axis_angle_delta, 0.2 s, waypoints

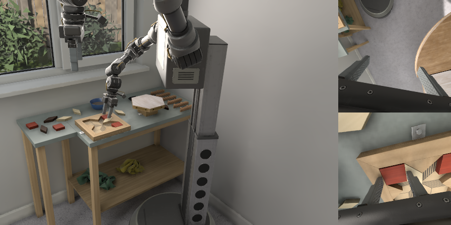R 408 -339 44, 23 14 -96, -51 86 0, 54. L 466 404 603, 0 0 -100, 0 100 0, 110. Base. Camera 336 1384 892, -17 -89 -43, -99 16 6

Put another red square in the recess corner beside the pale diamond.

right position: -0.5 -0.3 2.1; rotation: -0.39 0.81 -0.45 1.1; gripper: 9.4
left position: 0.0 0.0 0.0
base: 0.0 0.0 0.0
